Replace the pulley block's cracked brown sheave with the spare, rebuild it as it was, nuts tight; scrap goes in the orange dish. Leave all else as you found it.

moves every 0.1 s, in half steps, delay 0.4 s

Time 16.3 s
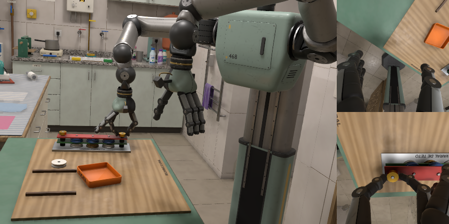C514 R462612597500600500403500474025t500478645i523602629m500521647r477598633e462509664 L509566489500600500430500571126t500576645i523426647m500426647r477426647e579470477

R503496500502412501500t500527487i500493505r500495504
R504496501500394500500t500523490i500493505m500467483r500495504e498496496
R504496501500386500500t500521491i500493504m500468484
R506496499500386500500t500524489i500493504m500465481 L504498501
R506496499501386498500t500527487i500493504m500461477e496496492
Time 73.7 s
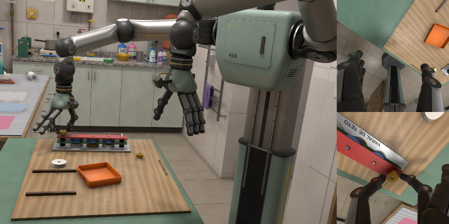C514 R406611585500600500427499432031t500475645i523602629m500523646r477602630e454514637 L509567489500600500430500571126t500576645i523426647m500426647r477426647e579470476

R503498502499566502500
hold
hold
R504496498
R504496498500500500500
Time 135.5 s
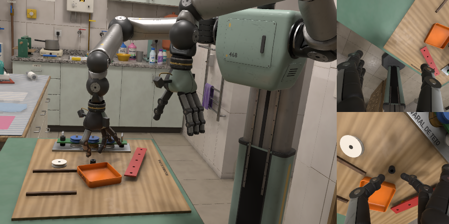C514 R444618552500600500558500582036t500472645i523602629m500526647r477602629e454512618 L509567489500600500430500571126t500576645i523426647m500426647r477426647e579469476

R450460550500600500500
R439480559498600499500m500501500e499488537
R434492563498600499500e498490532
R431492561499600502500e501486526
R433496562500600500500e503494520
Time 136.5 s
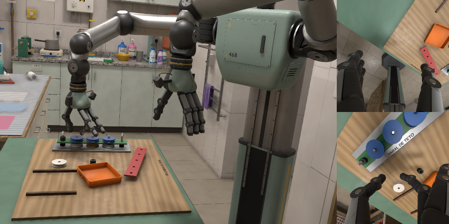C514 R421606572500600500587500451032t500474645i523601630m500524647r477601630e453506634 L509566489500600500430500571126t500576645i523426647m500426647r477426647e579469476

R486518515500534500500
R499518504499512502500
R503516500
R504514501
hold
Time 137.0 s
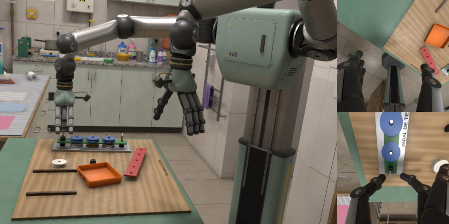C514 R407608585500600500524500403032t500474645i523601631m500524647r477601630e454511636 L509566489500600500430500571126t500576645i523426647m500426647r477426647e579469476

hold
hold
hold
hold
hold
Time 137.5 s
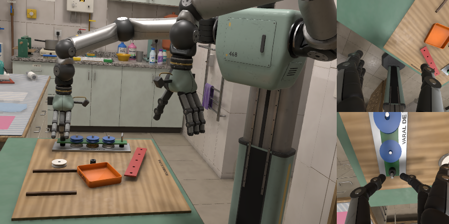C514 R406613585500600500519500402032t500474645i523601631m500524647r477601630e454513636 L509566489500600500430500571126t500576645i523426647m500426647r477426647e579469476

hold
R504514501t500504500m500496500
R506528502t500506500m500495500
R506526502m500495500
R503512500t500506500m500494500
R503504500t500506500m500494500
Rt500506500m500494500
Rt500501500m500494500
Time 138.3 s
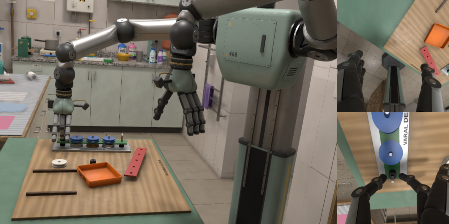C514 R407617586500600500519500402025t500478645i523601631m500521647r477601630e454514635 L509567489500600500430500571126t500576645i523426647m500426647r477426647e579469476

Rt500504498i500501499m500494497r500501499
Rt500508496i500498502m500488494r500498502
R504496501t500512495i500495504m500484492r500495504
R504488501i500492506r500492506
R504476501i500492506r500492506
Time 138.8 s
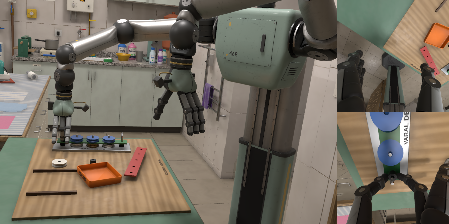C514 R406618585500600499519500402017t500482646i523601631m500516648r477601630e454515635 L509566489500600500430500571126t500576645i523426647m500426647r477426647e579469476

R504464501i500493505m500485494r500493505
R504458501i500493504r500493504e494478495
R504456501i500493504r500493504
R505460504501504498500i500494504r500494504
R500476523501522498500i500493504r500493504
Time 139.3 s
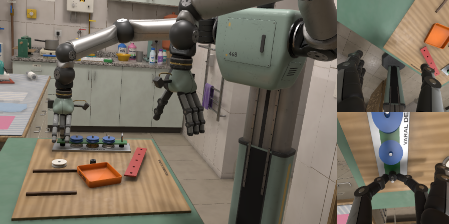C514 R406615585500600500519500402014t500483645i523593637m500515646r477593637e454514636 L509567489500600500430500571126t500576645i523426647m500426647r477426647e579469476

R495494546500544500500
R491516568500564500500i500498501r500497501
R490532576500578500500i500498501r500498501
R491550564499586502500
R494558544499584502500r500497501
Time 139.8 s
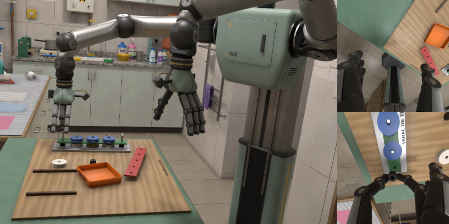C514 R406607589500600500508500400014t500483645i523583643m500515646r477583643e454510639 L509567489500600500430500571126t500576645i523426647m500426647r477426647e579469476

R499556524500570500500
R501548511500556500500
R502530501500530503500
R503516502500510503500
R503504500
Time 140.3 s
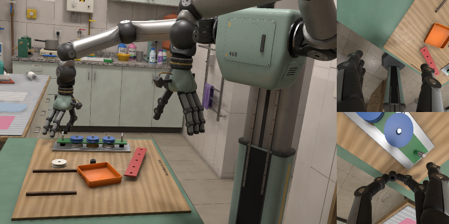C514 R403619605500600500439500421014t500483645i523581644m500515646r477579645e456516647 L509566490500600500430500571126t500576645i523426647m500426647r477426647e579469476

hold
hold
hold
Rt500508497m500488496
R504494501t500503499m500496499
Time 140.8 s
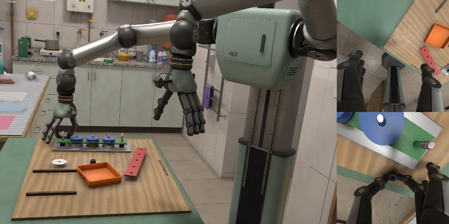C514 R403626605500600500425500434014t500483645i523580644m500515646r477578645e457520646 L509566489500600500430500571126t500576645i523426647m500426647r477426647e579469476

Rt500499500m500501500
hold
Rt500499500m500500499
R503494500t500499500m500500499
R503480500t500497500m500502500
R506464499500496500500t500492500i500507496m500507500r500508496
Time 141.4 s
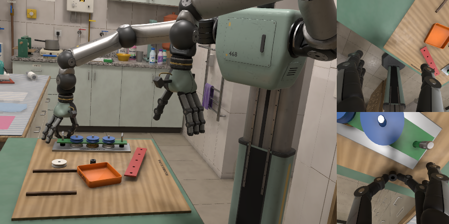C514 R403625605500600500425500434017t500482645i523580644m500517647r477578645e457520646 L509567489500600500430500571126t500576645i523426647m500426647r477426647e579469476

R511442496500478500500t500489500i500513492m500511500r500516491e497470510
R517426488500456500500t500488500i500517489m500512500r500517490e494462508
R537426465501436498500t500488500i500513491m500512500r500515490
R559446442501422498500t500488500i500510492m500512500r500511492
R568480431501416498500i500506495
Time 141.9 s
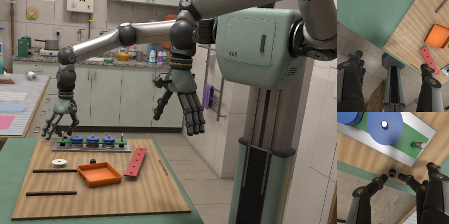C514 R403620605500600500427500432025t500477645i523583643m500520646r477581643e457518647 L509567489500600500430500571126t500576645i523426647m500426647r477426647e579469476

R565510434500416500500i500505496r500504496
R544532456500428500500r500502498
R523538480500446500500
R509524494500470500500
R504506501
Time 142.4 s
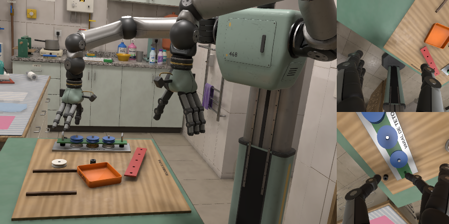C514 R415608592500600500485500401056t500462645i523600631m500537646r477601631e456511649 L509566489500600500430500571126t500576645i523426647m500426647r477426647e579469476

hold
R504498501500500500500
hold
R503498500
hold
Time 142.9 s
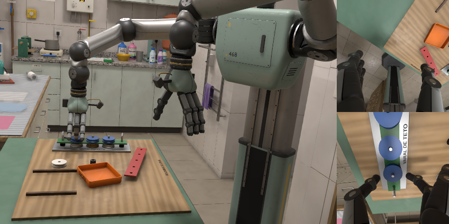C514 R419614588500600500519500402059t500461645i523603629m500538646r477603629e456513646 L509567489500600500430500571126t500576645i523426647m500426647r477426647e578469476

hold
R503510500t500504500m500497500
R501520498t500505500m500495500
R501518498t500505500
R501508498t500505500m500495500e497500488
R504502501t500505500m500495500
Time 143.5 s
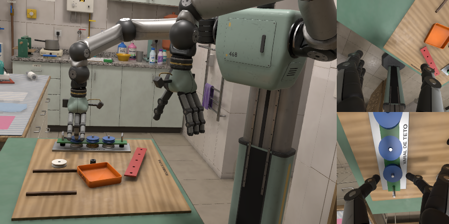C514 R419614588500600500519500402059t500461645i523603629m500538646r477603629e456513646 L509567489500600500430500571126t500576645i523426647m500426647r477426647e579469476

R504498501t500505500
Rt500500499m500495500
Rt500503499m500495499r500499501
Rt500508498i500497503m500487497r500495504
R503496500t500514497i500494505m500481495r500494505
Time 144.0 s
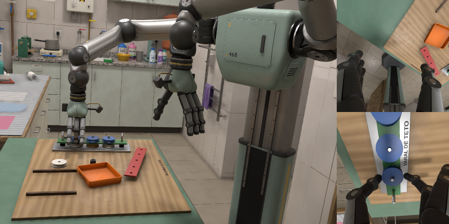C514 R419618588500600500519500402048t500466645i523603629m500532646r477603629e456514645 L509567489500600500430500571126t500576645i523426647m500426647r477426647e579469476

R503486500t500514497i500492506m500481495r500494505
R503476500t500515497i500493505m500481495r500494505
R504464501i500494505r500494505
R504458495500504500500t500514497i500493504r500493505
R493468472500516500500i500493504m500480495r500493504
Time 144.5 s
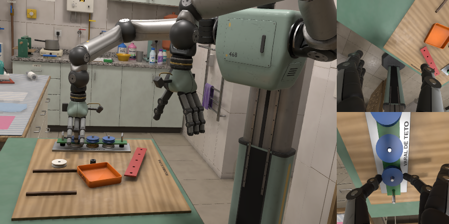C514 R419618588500600500519500402045t500467645i523600631m500530646r477599632e456514645 L509566489500600500430500571126t500576645i523426647m500426647r477426647e579469476

R485484443500532500500i500496503r500494504
R478496417500548500500r500493504
R473510407500560500500i500503498r500493504e491508387
R476532413500564500500r500495502e499516383
R478546427500562503500r500496502e508530390
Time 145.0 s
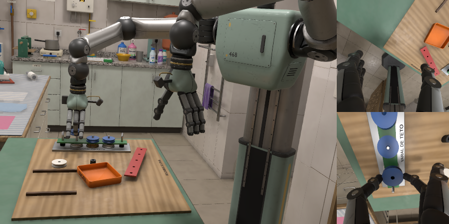C514 R419611586500600500514500401044t500468645i523589640m500530646r477590639e455512645 L509566490500600500430500571126t500576645i523426647m500426647r477426647e579469476

R487554457500554503500
R496552482499542502500i500498501r500496502
R501536498499522502500
R503518500
Ri500498501
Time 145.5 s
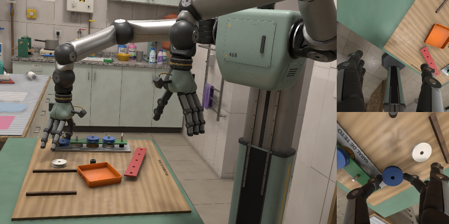C514 R412617563501600500462501408044t500468645i523588641m500530646r477582643e454516618 L509567489500600500430500571126t500576645i523426647m500426647r477426647e579469476

hold
R504498501i500497501
hold
Ri500497501m500480494
Ri500496502
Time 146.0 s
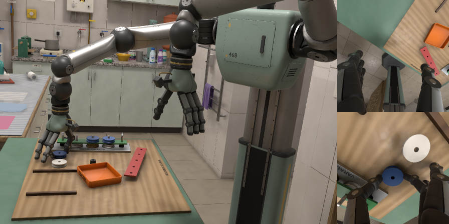C514 R411626561500600500445500417044t500468645i523586642m500530646r477578645e456522612 L509566489500600500430500571126t500576645i523426647m500426647r477426647e579469476

hold
Ri500496502
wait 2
R503496502t500507499i500500499m500490498
R505494504t500499500i500501500m500499500
Rm500501500
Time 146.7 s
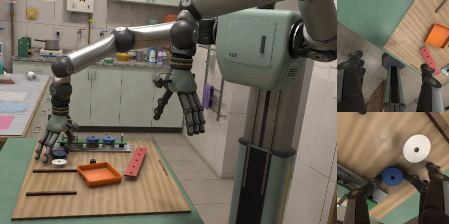C514 R411626561500600500445500417044t500468645i523578645m500530646r477578645e456522612 L509567489500600500430500571126t500576645i523426647m500426647r477426647e579469476

R504496501t500499500i500501500
R503496500m500501500
R503492500t500499500
R504480501t500495500i500502499m500505500r500502499
R508466503t500492500i500512493m500507500r500513493
R511450511500488500500t500494500i500514492m500505500r500516491
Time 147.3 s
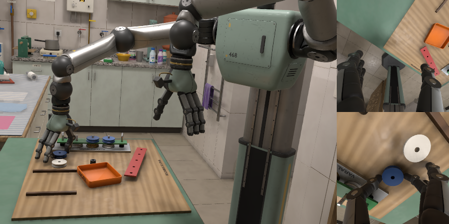C514 R411626561500600500445500417048t500466645i523579645m500532647r477578645e456522612 L509566489500600500430500571126t500576645i523426647m500426647r477426647e579469476

R523442523500476500500t500497500i500515491r500515491
R542450547500464500500i500513491r500512491
R559468568501454498500i500510492r500510492
R566484578501452498500e504480594
R568496579501452498500r500505496e512482593
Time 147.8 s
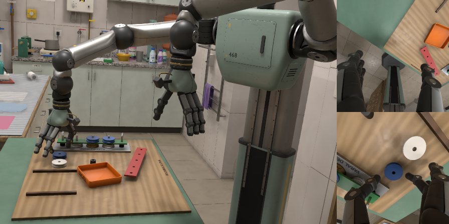C514 R412619562500600500448500415059t500461645i523587640m500537647r477587641e454518616 L509567489500600500430500571126t500576645i523426647m500426647r477426647e579469476

R562502573500452497500i500504496
R559506565500452497500
R544510548500458500500
R528512532500468500500
R515508517501484498500
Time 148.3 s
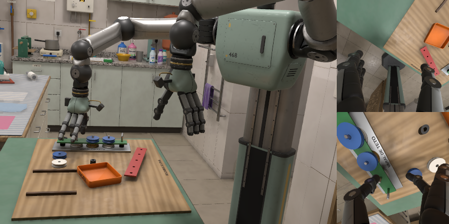C514 R425612579499600500486500401060t500460645i523599632m500538647r477602630e455512642 L509566490500600500430500571126t500576645i523426647m500426647r477426647e579469476

hold
hold
hold
hold
hold
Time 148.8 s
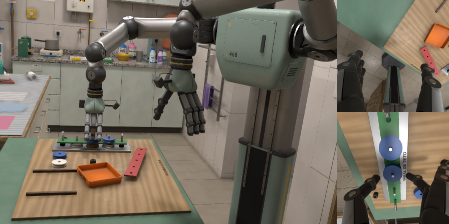C514 R435614591500600500519500402060t500460645i523600632m500538647r477603629e458512655 L509566489500600500430500571126t500576645i523426647m500426647r477426647e579469476

hold
R501498498
hold
hold
hold
R503510500t500503500i500503497m500496500
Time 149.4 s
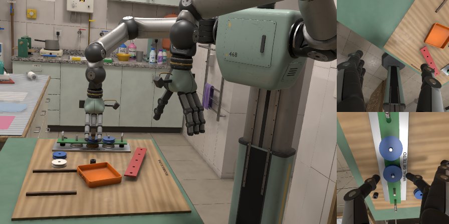C514 R435614591500600500518500402060t500460645i523600632m500538647r477603629e458512655 L509566489500600500430500571126t500576645i523426647m500426647r477426647e579469476

R502520501t500505500m500495500
R502518501m500495500
R500510500t500505500i500503497m500495500
Rt500505500m500495500
Rt500505500m500495500
Rt500502500m500499500
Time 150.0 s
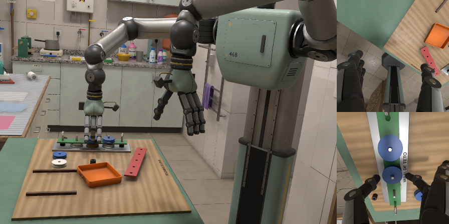C514 R434617591500600500518500402056t500462645i523599632m500535647r477603629e458513654 L509566489500600500430500571126t500576645i523426647m500426647r477426647e579469476

Rt500504499i500503497m500492498r500499501
Rt500509498i500500499m500484496r500496503
R503496500t500513497i500497503m500479494r500493506
R504486501i500495504
R504476501t500514497i500495504m500480495r500494505
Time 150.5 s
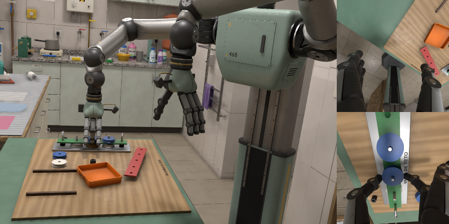C514 R434618591500600500518500402047t500467645i523599633m500531647r477603629e458513653 L509567489500600500430500571126t500576645i523426647m500426647r477426647e579469476

R504464501i500495503r500494505
R504460495i500496503r500494505
R496468472500496500500i500497502m500479494r500495504
R485482443502494501500
R476498419502492501500e478498413
